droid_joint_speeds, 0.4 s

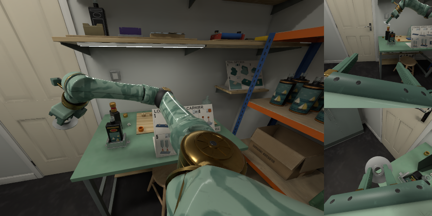R joints 100 62 -74 110 89 -88 63, 597 -307 341, 72 2 -70, 15 -98 12, 31. L joints 2 47 20 131 -94 70 -71, 416 232 286, 48 -85 -22, -87 -42 -25, 110. Torso joints 312. Base. Head -71 27. Camera 108 -85 578, 29 -84 -45, -94 -33 0

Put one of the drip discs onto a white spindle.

[0.00, -0.01, 0.00, -0.01, 0.00, 0.00, 0.00, 0.81, 0.00, 0.00, 0.00, -0.01, 0.00, 0.00, -0.01, 0.00, 0.000, -0.032, -0.109, -0.027, 0.00, 0.00]
